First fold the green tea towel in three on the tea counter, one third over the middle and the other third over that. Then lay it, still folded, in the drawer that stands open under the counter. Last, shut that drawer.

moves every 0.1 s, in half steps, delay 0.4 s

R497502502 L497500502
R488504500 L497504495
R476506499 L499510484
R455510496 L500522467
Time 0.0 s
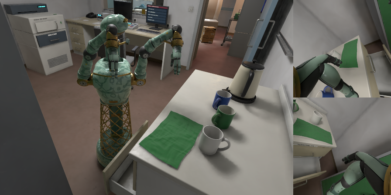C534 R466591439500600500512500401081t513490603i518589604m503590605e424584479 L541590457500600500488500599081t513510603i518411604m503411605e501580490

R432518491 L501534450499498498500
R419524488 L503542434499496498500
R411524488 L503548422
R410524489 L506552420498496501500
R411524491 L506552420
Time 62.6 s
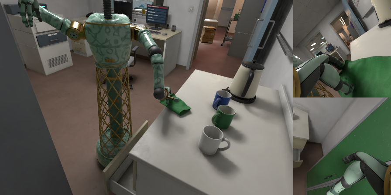C534 R391536428500600500512500401081t513490603i518589604m503590605e357528478 L539634452528590534486539409054t514494605i518429605m503427605e515570455

L501506509t495527492i500481497m500493500
L503506508502498499500i500480496m501495500
L503506508503496498500t494527490i500476494m501494499
L502504511503496498500i500474493m501497500
L502504511t495529488i501471490m500497500
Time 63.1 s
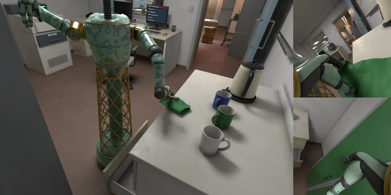C534 R391536427500600500512500401081t513490603i518589604m503590605e358528478 L539634453528589536491539409063t514499605i518427606m503419605e515570455

L502504511504496500500t495528488i501471489m500499500
L500504512503496498500t495529487i502470487m500498500
L501504513503498498500t496530486i502468485
L501502513503498498500i503467484
Li503466483
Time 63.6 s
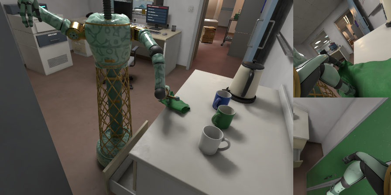C534 R391536427500600500512500401081t513490603i518589604m503590605e357528478 L539633454528588537494540409070t513501606i516424607m504413605e516569455

Lt497530486i504464482
Lt497531486i504464481
Lt498532485i504463480
Li504463479
L504504507501498502500
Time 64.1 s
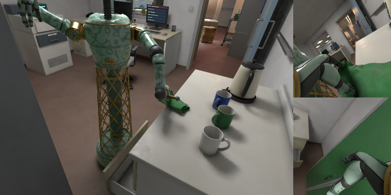C534 R391536427500600500512500401081t513490603i518589604m503590605e357528478 L538633455529587539497542409072t512501606i516423607m504411605e516569456

Lt498528486i503471481m500503501
L503504505i503471481m499504501
Li503471481
Lt499529485i503472482m500505501
hold
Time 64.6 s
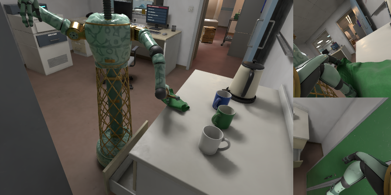C534 R391536428500600500512500401081t513490603i518589604m503590605e357528478 L538633455528588539497542409081t512506605i518413605m504408604e516570456

Lt499530485i502473482m501505501
Lt499529485i502474483m501505501
Lt498527485i501476484
Li501476484m502505501
R504500502 Li500477485
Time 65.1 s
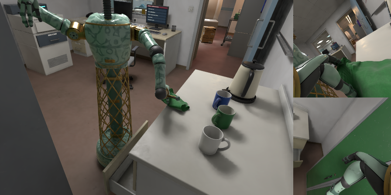C534 R391536427500600500512500401081t513490603i518589604m503590605e357528478 L538633455528588539497542409081t513508604i519410604m502409605e516569456

Li500477485
L505506504502502499500t499511495i499494497m501502500
L505506504498504497500t499497501i499506502m501503500
L507508503495504496500t500488503i499511503m501505501
L508508502495504496500t500479503i499514502m501508501
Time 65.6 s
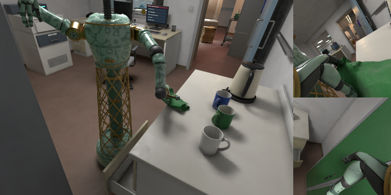C534 R391536427500600500512500401081t513490603i518589604m503590605e357528478 L538633455528588539497542409081t513509604i519411604m503411605e516569456

L509508503493506497500t500481502i499512500m500507500
L509508503492506495500t500486501m500505500
L511506502494504494500t499491500i500505499m500504500
L513502499495504496500t500494499i500504499m500504500
L514502496495506496500t500496499i500504499m500504500
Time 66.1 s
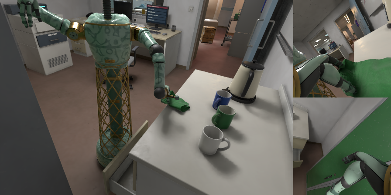C534 R391536427500600500512500401081t513490603i518589604m503590605e357528478 L539634454532589534494537407055t514491607i517429608m503418606e517567455

L516502495494506494500t501493497i500507498m500509499
L516502495494506494500t500498498i500504499m500507499
L516502495495506496500t500505499i500497500m500502500
L516502495495504496500t499509500i500495500m501504500
L514502496495504496500t499518500i500486500m501496500
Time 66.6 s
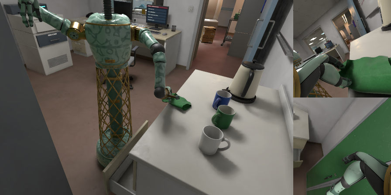C534 R391536427500600500512500401081t513490603i518589604m503590605e357528479 L543635452537589527491533406036t514480606i517437606m503425606e517566455

L514502496495506496500t499509500i500494500m500503500
L516502495495506496500t499515499i501489499m500496499
L516504495497504495500t499511499i501494499m500499500
L516506495497504495500t499512499i501494499m500497500
L515506498496506498500m500499500
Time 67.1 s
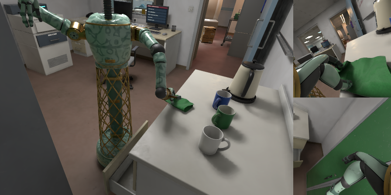C534 R391536428500600500512500401081t513490603i518589604m503590605e357528479 L547635450541588522489529405046t513487605i517430606m504427606e517567456

L510504501494510502500i500499500m500501500
L504500507493514507500t499501500i500502501m500501500
L501496509490520511500t499490500i499508501m500503500
L498492511487524513500t500480499i499513500m500505499
L497488514485526514500t501477498i499515499m500506499e513442509
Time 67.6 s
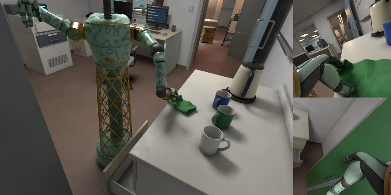C534 R391536428500600500512500401081t513490603i518589604m503590605e357528478 L550635448545588516484526405059t514496604i518423605m503425605e517567456

L497488514485526514500t499503500i500500499m500503500
L496488512485528514500i500495500
L495490510485528514500t499511501i501495501m500501501
L498492511489530512500t500504500i500499500
L499496510497532509500t500499500i500502500m500502500
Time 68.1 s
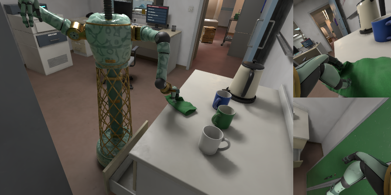C534 R392536427500600500512500401081t513490603i518589604m503590605e357528479 L550634449536593497462511408032t514478604i517437605m503431604e521552457

L501498509502532506500t500499500
L501500509507532503500t500498500i500501500
L501500509508534502500t500494500i500503500m500502500
L501500509508534502500t500499500i500501500m500501500
L499500510508534502500t500493499i500505499m500503499
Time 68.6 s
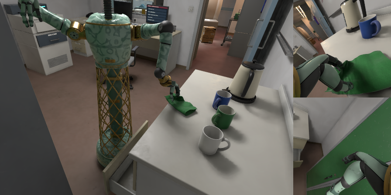C534 R392536427500600500512500401081t513490603i518589604m503590605e357528478 L548632450522595480436498423045t513489605i517432605m503432605e525541462

L501500509507534500500t500499500i500501500m500501500
L501500509507534500500t500501500m500501500
L501500509507534500500t500501500m500499500
L501502509507534500500t500501500i500501500m500502500
L501502509506532498500i500501500m500500501
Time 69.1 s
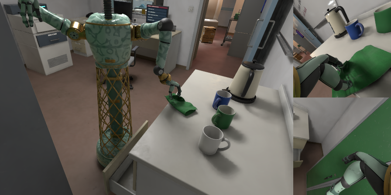C534 R392536427500600500512500401081t513490603i518589604m503590605e357528479 L548632453513597481413502450035t513483604i517436605m503435605e524538463

L501500509506532498500t500494499i500504499m500502500
L503500508506534498500t500499500i501500500m501500500
L504500507506534498500t500493499i500504499m500503499
L504500507506534498500t500501500i500499500m500501500
L506500506506534498500t500494499i500504500m500503500
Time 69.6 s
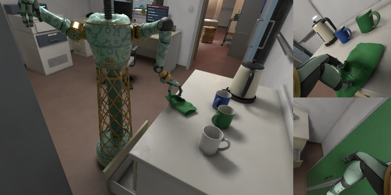C534 R392536427500600500512500401081t513490603i518589604m503590605e357528478 L548632454508598485403504477037t513485604i517436605m503435605e524537463

L506502506506534498500t501488497i500509499m500505499
L504502507503534498500t501484496i500511498m500506499
L504500507503534498500i500509498m500505499
L504500507503534498500t500497500i500503500
L506500506503534498500t500502501
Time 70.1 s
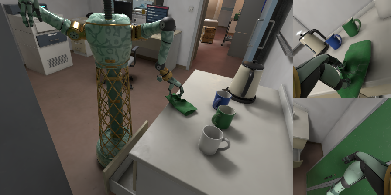C534 R392536427500600500512500401081t513490603i518589604m503590605e357528478 L549632456504599489401506514024t513476603i517442605m504439605e528537466

L506500506505536497500t499506503i500497501m500499501
L504500507505536497500t499511503i500494501m500498501
L503500505503534498500t499512502i500492501m500497501
L503500505502534496500t500509501i500494501
L506500506502534496500t500505501
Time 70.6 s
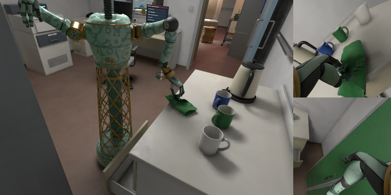C534 R392536427500600500512500401081t513490603i518589604m503590605e357528478 L551632457504600492412507546010t513469602i517448604m504443604e532538470

L505500504503530498500t500502501m500501501
L502500503503524498500i501500500m500501500
L500500504501516497500
hold
hold
